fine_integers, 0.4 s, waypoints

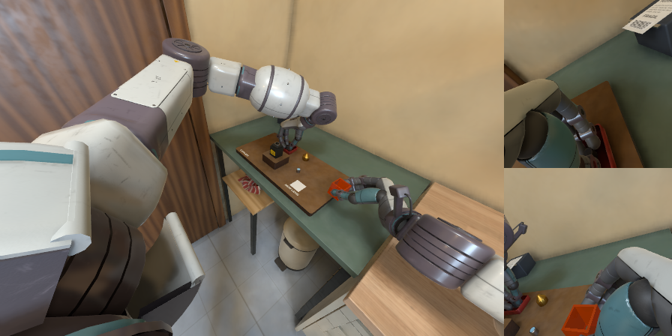R 616 176 94, 1 82 -57, 100 -1 0, 34, tips 22 29 153, 29 83 154, 6 83 155. L 725 503 34, -1 5 -100, 14 -99 -5, 8, tips 22 -44 153, 34 -72 155, 9 -72 155. Base. Camera 189 67 478, 45 60 -66, 80 -60 0
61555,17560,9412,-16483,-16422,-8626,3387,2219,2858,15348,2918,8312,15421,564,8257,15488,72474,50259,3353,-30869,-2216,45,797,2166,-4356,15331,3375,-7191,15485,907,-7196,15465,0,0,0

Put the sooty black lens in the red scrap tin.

61544,17579,9387,-16483,-16421,-8627,1930,2478,5770,14598,2947,6336,14825,639,7203,15078,72418,50179,4718,-30881,-2011,45,2733,2159,-3357,15325,3336,-8048,15485,907,-8054,15467,17,5,0
